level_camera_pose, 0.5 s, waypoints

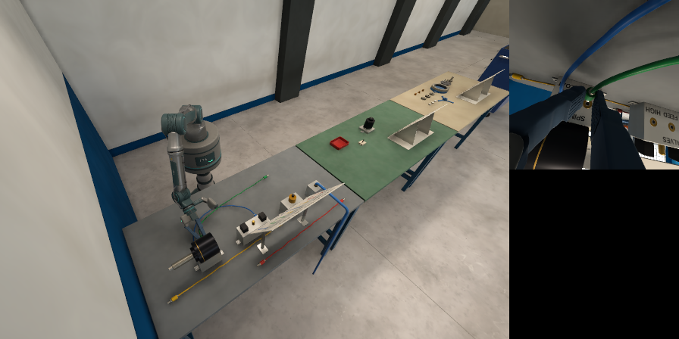R -261 1140 600, 48 62 -62, 79 0 61, 15. Base. Camera 1196, 1 72 70, 100 -2 0
R435785400548562438579500561015 B500500500

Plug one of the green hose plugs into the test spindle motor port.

R435785400548562438579500561000
